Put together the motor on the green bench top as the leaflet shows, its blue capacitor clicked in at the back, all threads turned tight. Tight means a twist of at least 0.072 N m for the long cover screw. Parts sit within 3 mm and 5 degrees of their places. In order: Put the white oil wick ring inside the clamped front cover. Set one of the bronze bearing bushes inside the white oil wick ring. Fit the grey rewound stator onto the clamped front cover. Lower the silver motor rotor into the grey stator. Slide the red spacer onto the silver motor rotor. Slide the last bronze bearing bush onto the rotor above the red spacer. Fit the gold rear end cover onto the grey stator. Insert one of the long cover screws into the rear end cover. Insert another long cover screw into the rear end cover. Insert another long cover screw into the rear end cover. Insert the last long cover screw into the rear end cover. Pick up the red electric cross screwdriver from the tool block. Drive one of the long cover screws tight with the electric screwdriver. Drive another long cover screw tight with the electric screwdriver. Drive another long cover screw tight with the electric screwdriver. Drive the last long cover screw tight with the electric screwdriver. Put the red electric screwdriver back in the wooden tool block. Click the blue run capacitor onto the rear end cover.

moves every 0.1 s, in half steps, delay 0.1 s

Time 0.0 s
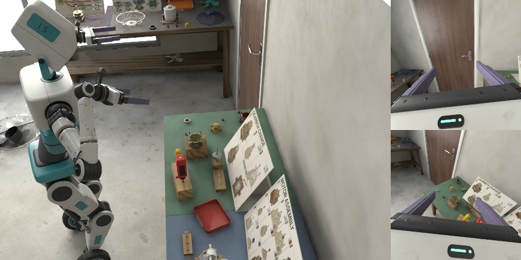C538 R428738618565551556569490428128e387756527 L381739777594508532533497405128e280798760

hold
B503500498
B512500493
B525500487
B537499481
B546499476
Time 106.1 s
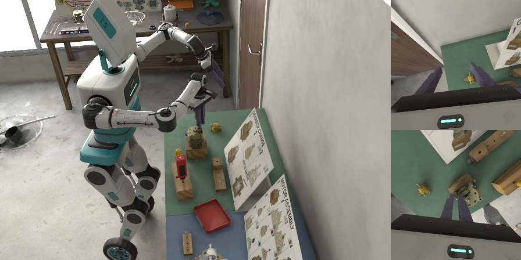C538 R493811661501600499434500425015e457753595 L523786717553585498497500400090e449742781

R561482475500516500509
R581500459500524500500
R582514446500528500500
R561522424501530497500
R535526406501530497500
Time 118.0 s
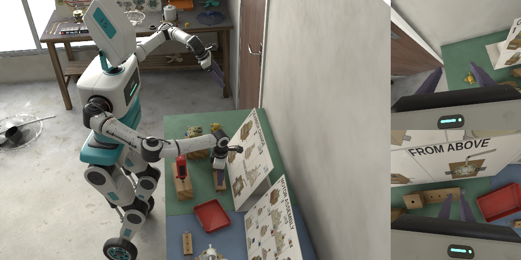C538 R514843585500600500481500402024e444764560 L523786717553585498497500400090e449742781

R502514499
R500504500
hold
R500500500500502500476
hold
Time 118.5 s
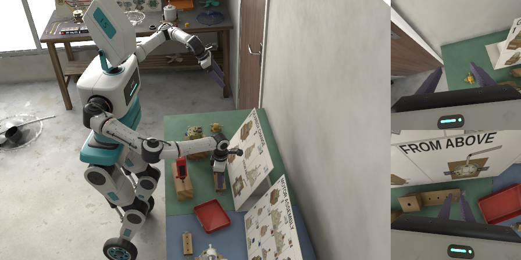C538 R514845585500600500481500402024e444765561 L523786717553585498497500400090e449742781

hold
hold
hold
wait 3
R500482500
R498462505
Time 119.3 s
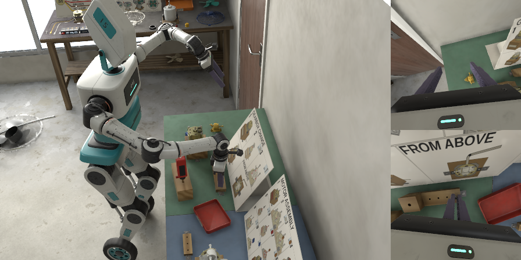C538 R514843585500600500480500402008e444765560 L523786717553585498497500400090e449742781

R486450525500496500500
R473444547500494500500
R460446564498492501500
R454448577501492502500
R452452582501492502500
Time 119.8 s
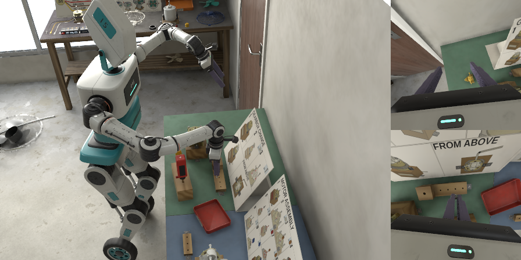C538 R506829599501600499486500401008e443759557 L523786717553585498497500400090e449742781

R452450584501490502500
R450450585501490502500
R452450584501490502500
R452450582501490502500
R452450582501490502500
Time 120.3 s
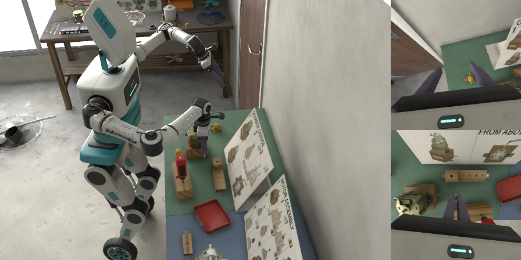C538 R494816619501600500494500400008e446753562 L523786717553585498497500400090e449742781

R452450582501492502500
R452454582501492502500
R455466579501490502500
R460482570500490500500
R476508543500492500500
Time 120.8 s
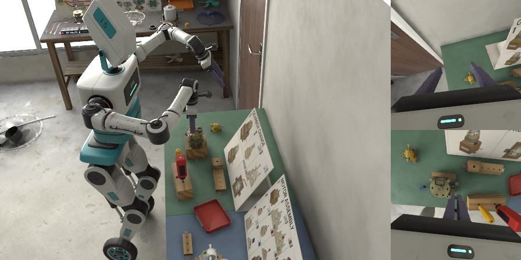C538 R479804643501600499504499400008e452748574 L523786717553585498497500400090e449742781

R491526516501494502500
R499520503
R500506500
hold
hold
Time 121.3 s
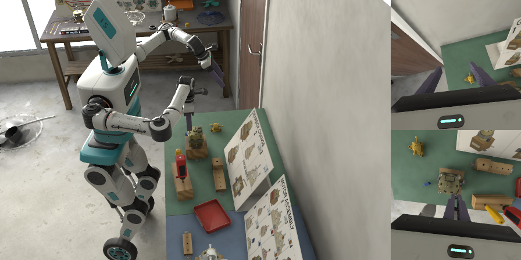C538 R478808645500600500507500400008e453750575 L523786717553585498497500400090e449742781

hold
R501508497
R499514496
R499516498
R499512498
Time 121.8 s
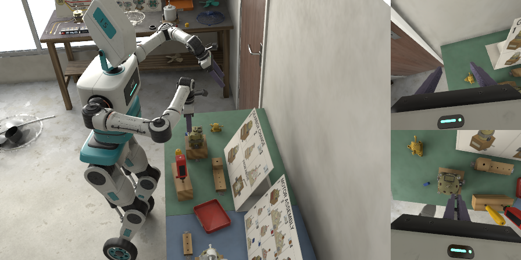C538 R478811645500600500507500400008e452751575 L523786717553585498497500400090e449742781

R500506500
R500502500
hold
hold
R500508500
R500516500
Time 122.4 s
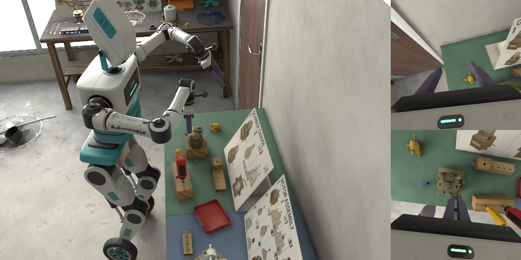C538 R478812645500600500507500400008e452752575 L523786717553585498497500400090e449742781

R500518500
R500514500
R500512500
R500512500
hold
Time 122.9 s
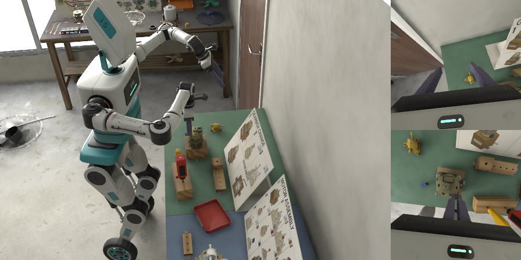C538 R478816645500600500507500400008e452754575 L523786717553585498497500400090e449742781

hold
hold
hold
R500500500500500500510
R500500500500500500507
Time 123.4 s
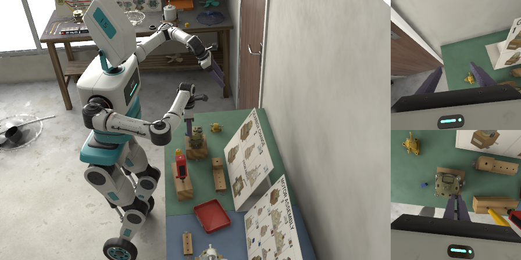C538 R478816645500600500507500400008e452754575 L523786717553585498497500400090e449742781

hold
hold
hold
R500500500
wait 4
R500482500
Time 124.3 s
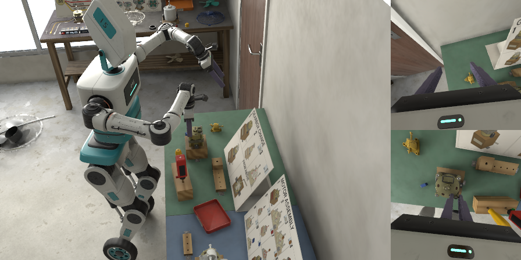C538 R478816645500600500507500400015e452754575 L523786717553585498497500400090e449742781

R500462500
R500442500
R498430494500498500540
R494436466500496500540
R491448431500494500540e472456442
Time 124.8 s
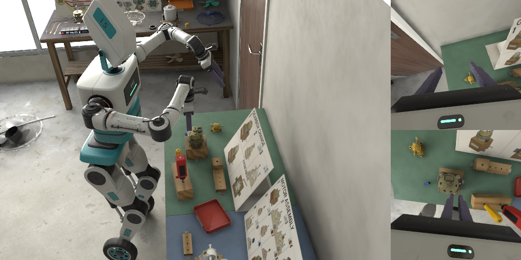C538 R478801642500600500508500400015e451747572 L523786717553585498497500400090e449742781

R488462411500494500540e459456425
R485470403500496500540e451474420
R485474401501496502519
R486474400501494502500
R486474400498494501500e440484435
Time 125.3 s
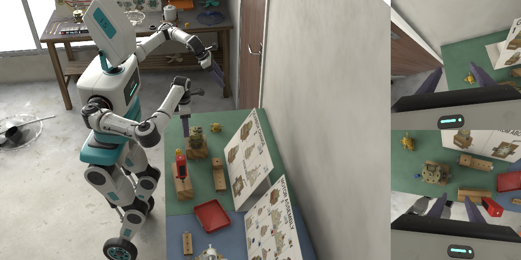C538 R474792615501600501513501401066e437741551 L523786717553585498497500400090e449742781

R486474400498494501500e436474443
R485474403e432486444
R487478402498496501500e438498453
R488490411498494501500
R489506425498494501500
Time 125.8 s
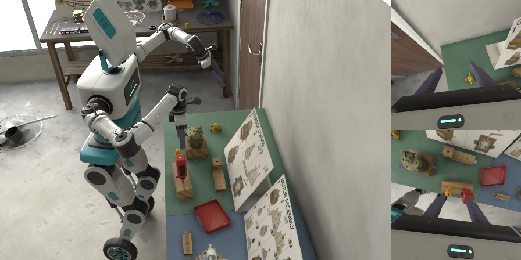C538 R471786588501600500518500402066e420738536 L523786717553585498497500400090e449742781

R493522453
R497528482500498500500
R501520497
hold
hold
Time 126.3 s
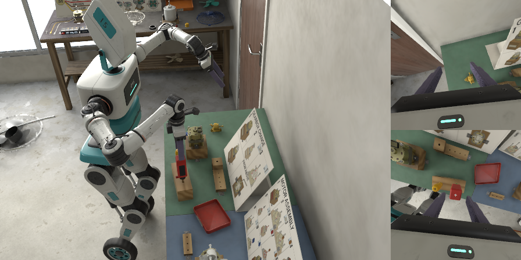C538 R470791582501600500521500402066e415741533 L523786717553585498497500400090e449742781

hold
hold
R500516500499502503500
R500532500499504503500
R501542502
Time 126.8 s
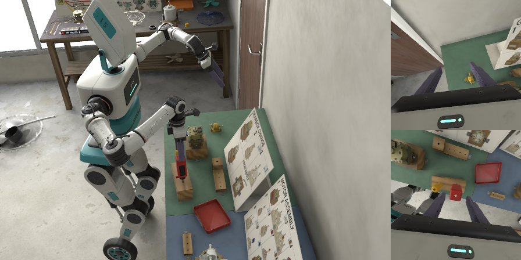C538 R470795582500600500519500402066e416742533 L523786717553585498497500400090e449742781

R501548502
R500550500
R500550500
R500550500
R499550498
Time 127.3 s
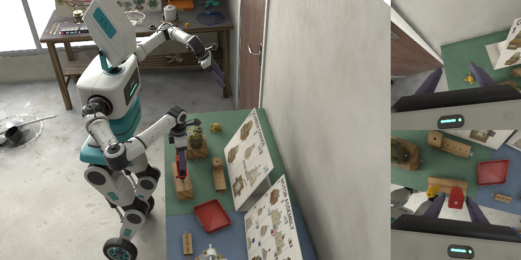C538 R470808583500600500519500402066e415748532 L523786717553585498497500400090e449742781

R500550500
R500546500
R500538500
R500528500
R500514500
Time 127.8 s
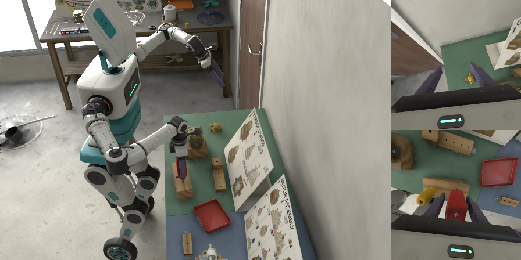C538 R470820582500600500519500402066e414752532 L523786717553585498497500400090e449742781

hold
hold
R500498500500502500460
R500498500500502500460
R500500500500500500460
R500500500500500500460
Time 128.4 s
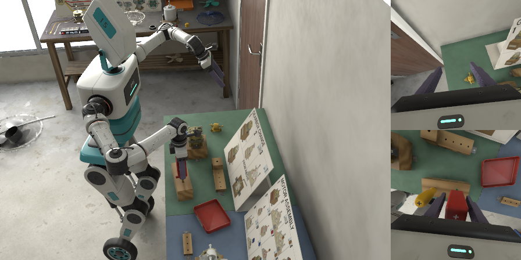C538 R470820582500600500518500402043e414752532 L523786717553585498497500400090e449742781

R500500500500500500490
R500500500500500500490
R500500500500500500490
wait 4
R500484500e499486498
R500466500
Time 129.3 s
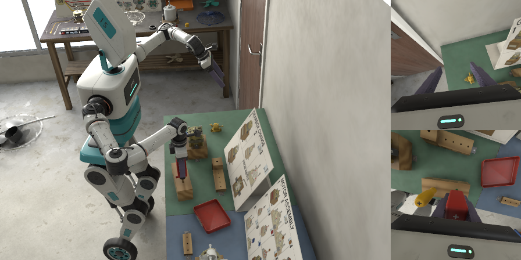C538 R470818582500600500518500402042e414751532 L524786717553585498497500400090e449742781

R500444500
R503430501
R506428504
R514434508500498500500
R543448523500496500500
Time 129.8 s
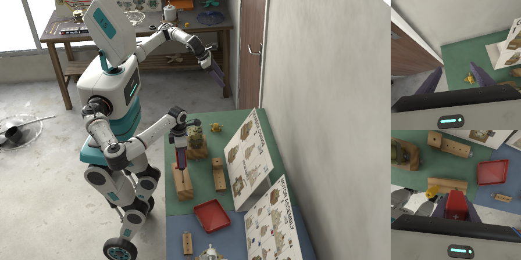C538 R471802583500600500519500402042e416745533 L523786717553585498497500400090e449742781

R568464539500496500500
R572468554500496500500
R559464568499494498500
R532460580499494498500
R508460589499496498500
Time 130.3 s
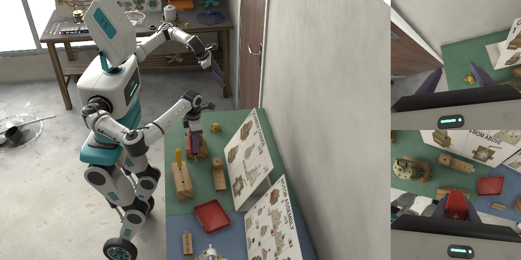C538 R486792599499600500523500403042e435740548 L524786717553585499497500400090e449742781

R491460591499496498500e537470548
R483458592502494499500e529454549
R481458592502494499500e523448549
R480460591500496500500e525456557
R482460590500496500500
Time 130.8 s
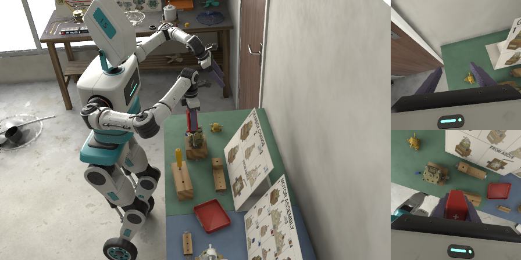C538 R482780627500600499528499404042e443729563 L524786717553585499497500400090e449742781

R482462590500494500500
R484476583502494499500
R486496571502494499500
R490514542
R497524514
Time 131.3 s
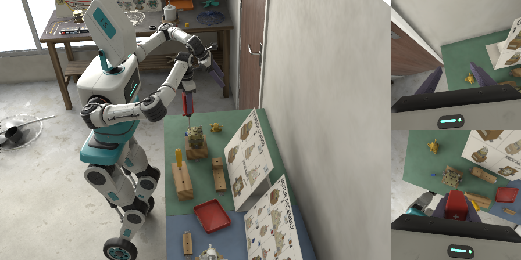C538 R478778645500600499532499405042e449725577 L523786717553585498497500400090e449742781

R500518500
hold
hold
hold
hold
R497506499
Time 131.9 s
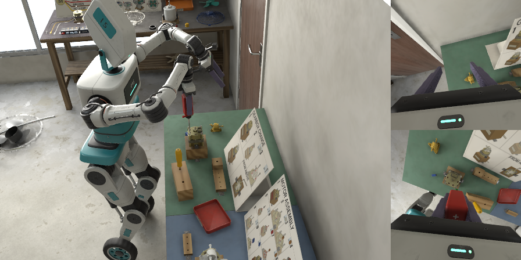C538 R478780645500600500532500405042e449726577 L523786717553585498497500400090e449742781

R496516500
R497516499
R500512500
R500512500
R498512501
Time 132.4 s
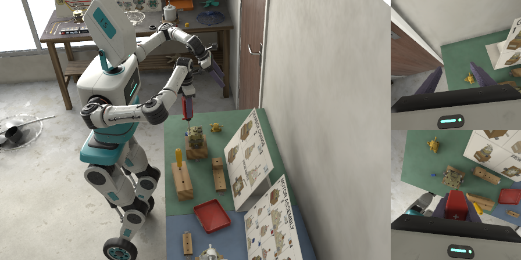C538 R478784645500600500532500405042e450728576 L523786717553585498497500400090e449742781

R498512501
R500516500
hold
hold
R500518500501498502500
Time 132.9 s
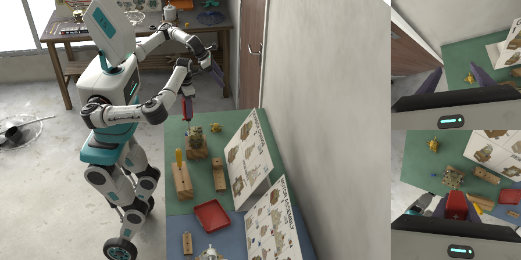C538 R477784645501600499532499405042e450728576 L523786717554584498497500400090e449742781

hold
hold
hold
hold
hold
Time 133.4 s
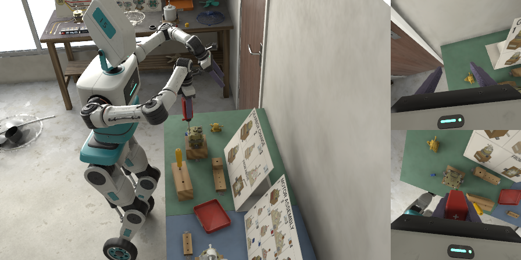C538 R477785645500600500533499406042e450728576 L523786717553584498497500400090e449742781

hold
hold
R500516500
hold
hold
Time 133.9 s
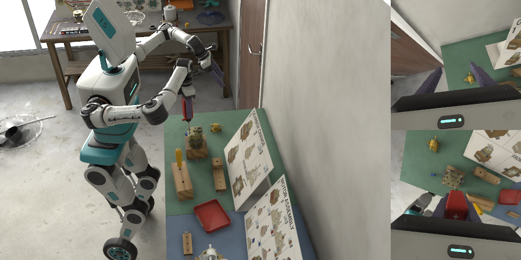C538 R477785645500600500533499406042e450729576 L523786717553584498497500400090e449742781

R500516500
hold
hold
R500516500
R500516500
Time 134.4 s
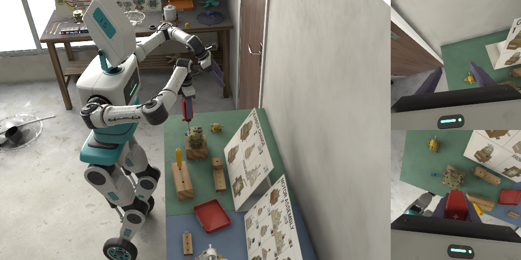C538 R478785645500600500533500406042e450729576 L523786717553584498497500400090e449742781

hold
hold
hold
R500516500
hold
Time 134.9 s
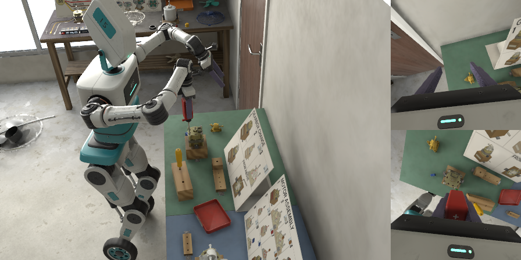C538 R477785645500600499533499406042e450729576 L523786717553584498497500400090e449742781

hold
R500516500
hold
hold
hold
hold
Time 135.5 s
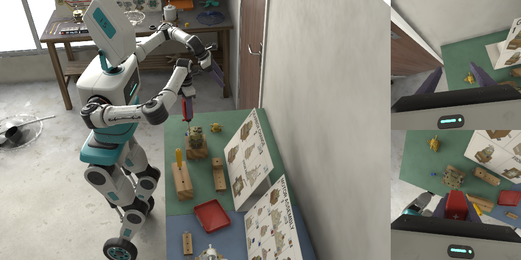C538 R477785645501600499535499406042e450729576 L523786717553584498497500400090e449742781

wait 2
R500510500
R500502500
R500498500501500502500
R500492500501496502500
R500478500
R501464502
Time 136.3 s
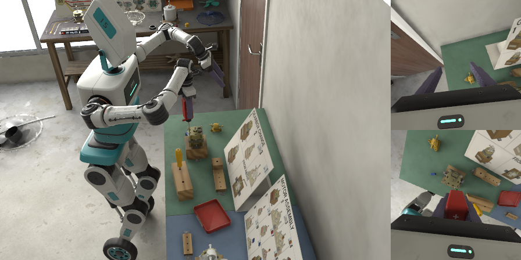C538 R478783645500600500536500407042e450728576 L524786717553585498497500400090e449742781

R509458514501504502500
R523462528501506502500
R538476544498504501500
R546492553
R548504555
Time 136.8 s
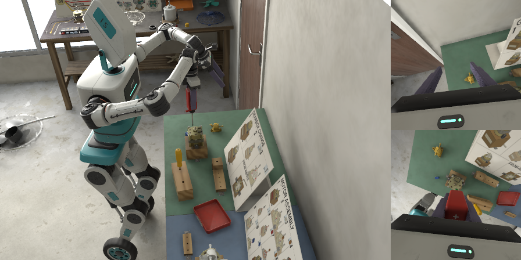C538 R485776654498600499533500406042e452724589 L523786717553585499497500400090e449742781

R546510549
R531518531
R513522512
R503516503
hold
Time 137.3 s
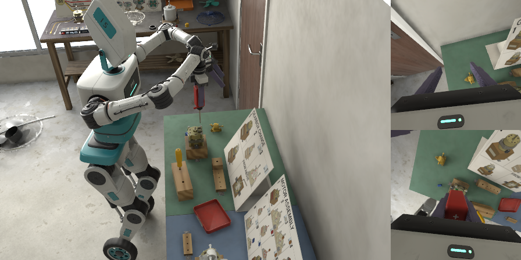C538 R492781661498600499533500406042e454727599 L524786717553585498497500400090e449742781

hold
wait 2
R499506498
R501514497
R501514497
R500510500
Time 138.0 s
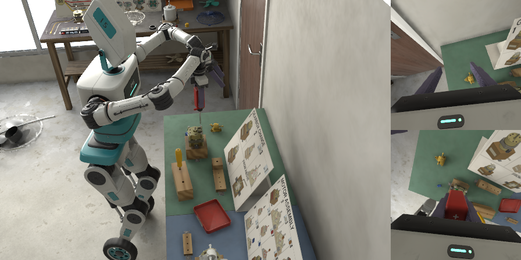C538 R492783661499600499533500406042e454728598 L524786717553585498497500400090e449742781

R498510501
R498510501
R500512500
R500518500
hold
